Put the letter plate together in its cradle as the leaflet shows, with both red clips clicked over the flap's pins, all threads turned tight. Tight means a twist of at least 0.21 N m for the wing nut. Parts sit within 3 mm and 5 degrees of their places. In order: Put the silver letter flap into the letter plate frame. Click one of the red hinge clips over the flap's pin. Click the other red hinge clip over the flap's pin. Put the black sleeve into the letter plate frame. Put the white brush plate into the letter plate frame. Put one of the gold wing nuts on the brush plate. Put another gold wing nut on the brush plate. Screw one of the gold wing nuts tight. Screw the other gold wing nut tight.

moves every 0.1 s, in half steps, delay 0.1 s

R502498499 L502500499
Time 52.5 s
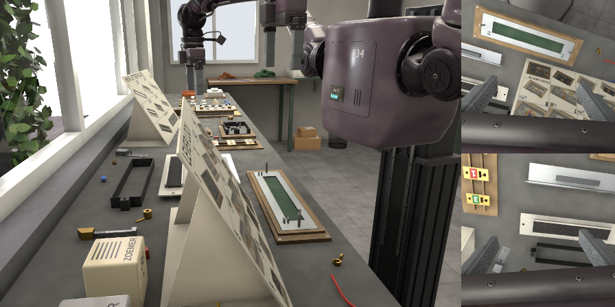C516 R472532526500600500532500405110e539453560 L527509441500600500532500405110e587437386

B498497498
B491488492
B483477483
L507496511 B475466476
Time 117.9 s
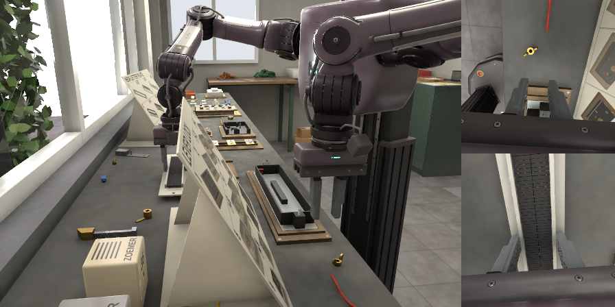C516 R459585494500600500599500512047e477480558 L542570392500600500401500490027e609481372

R511454505
R531436515
R559438526
R589462537e517486547
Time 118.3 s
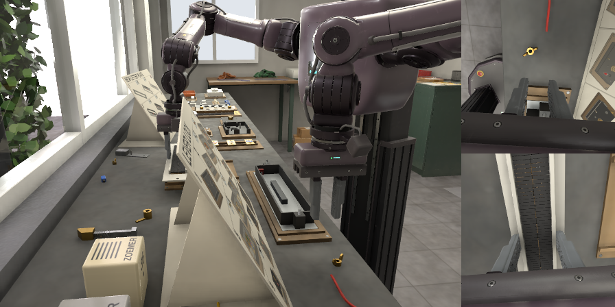C516 R464574496499600500599501512047e479476562 L541570392500600500401500490027e610481372

R613482536e516492538
R622492524e509498519
R625498506e497498491
R626498490e488492457
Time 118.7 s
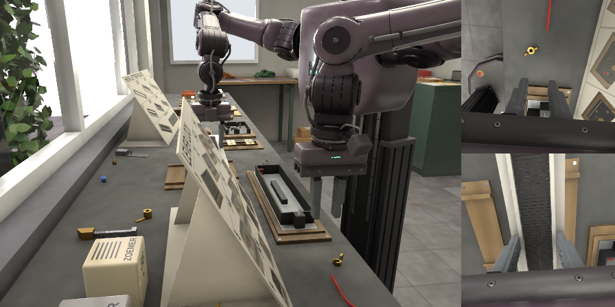C516 R488570502499600500599501512047e482474571 L542570393500600500401500490027e609482372

R619498466501500498500e480486421
R600498444e479486389
R572498427e485492383
R539498418e496494394
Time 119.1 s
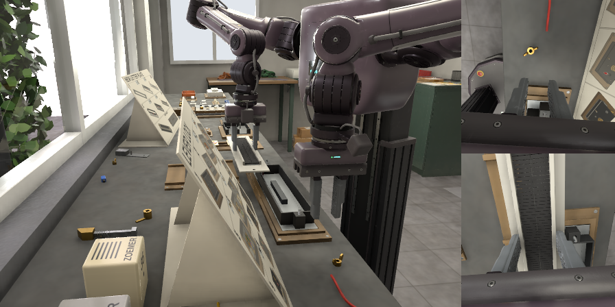C516 R512570493499600500599501512047e479471555 L542570392500600500401500490027e609481372

R513498429
R500496452
R496498478
R497498495
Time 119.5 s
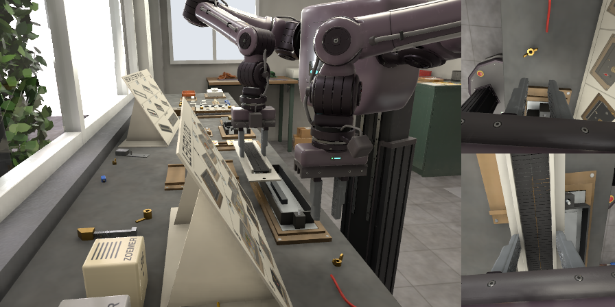C516 R514570480500600500599500512047e478471537 L542571392500600500401500490027e609481372

hold
hold
hold
hold
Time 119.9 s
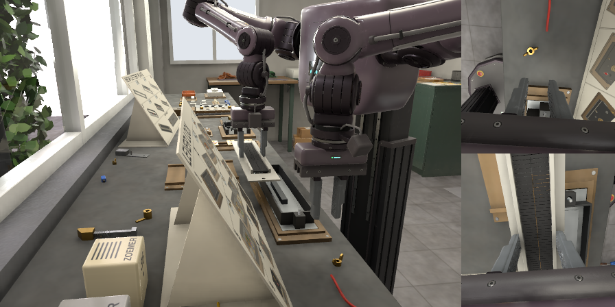C516 R514570479500600500599500512047e478471536 L542570392500600500401500490027e609481372

hold
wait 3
R501500504
hold
hold
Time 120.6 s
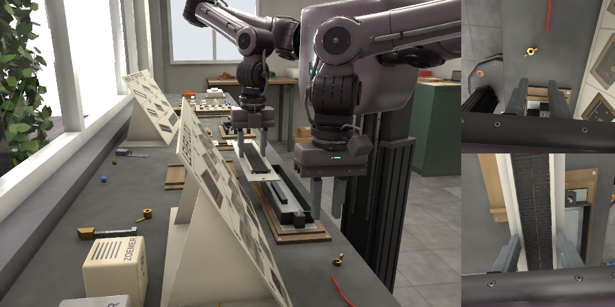C516 R514570479500600500599500512047e478471537 L542570392500600500401500490027e609481372

hold
R507496492
R516494475
R529490452
R541488433e519494422
